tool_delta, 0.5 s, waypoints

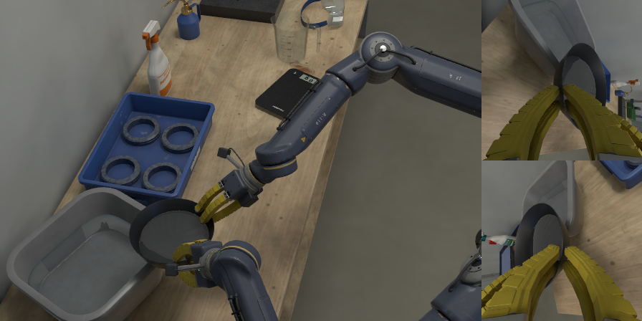R -152 1334 1127, -75 64 -15, 50 70 50, 4. L -195 1333 992, -55 64 54, -14 -71 69, 3. Camera 1554, -3 71 70, 100 5 0

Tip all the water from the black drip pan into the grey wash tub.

R491447558504496498496 L566474510501505493497
